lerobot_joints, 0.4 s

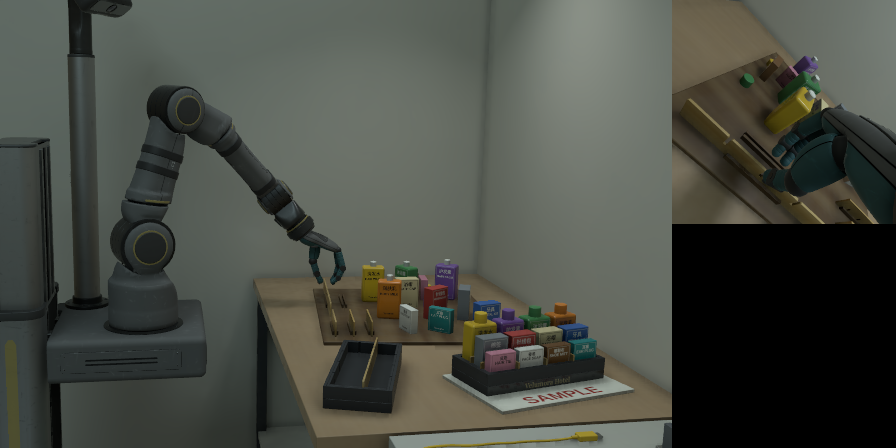R joints -18 8 14 125 -65 29 93, 449 168 62, 6 0 -100, 99 -12 6, 15, tips 12 26 105, 18 53 105, 3 53 106. Torso joints 517. Base. Camera 120 -1564 470, 19 97 -16, 98 -19 2
{"j1.pos": -18.1, "j2.pos": 8.3, "j3.pos": 14.2, "j4.pos": 125.1, "j5.pos": -64.7, "j6.pos": 28.6, "j7.pos": 92.6, "grip.pos": 18, "thumb_x.pos": 12.3, "thumb_y.pos": 25.6, "thumb_z.pos": 104.6, "index_x.pos": 17.7, "index_y.pos": 53.3, "index_z.pos": 105.1, "middle_x.pos": 3.1, "middle_y.pos": 52.9, "middle_z.pos": 105.5, "t1.pos": 516.6, "forward.pos": 0.0, "left.pos": 0.0, "turn_left.pos": 0.0}

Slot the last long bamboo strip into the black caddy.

{"j1.pos": -17.9, "j2.pos": 8.3, "j3.pos": 14.0, "j4.pos": 125.2, "j5.pos": -64.8, "j6.pos": 28.3, "j7.pos": 92.5, "grip.pos": 18, "thumb_x.pos": 12.3, "thumb_y.pos": 24.9, "thumb_z.pos": 103.9, "index_x.pos": 17.7, "index_y.pos": 53.0, "index_z.pos": 105.0, "middle_x.pos": 3.1, "middle_y.pos": 52.8, "middle_z.pos": 105.6, "t1.pos": 516.6, "forward.pos": 0.0, "left.pos": 0.1, "turn_left.pos": 0.0}
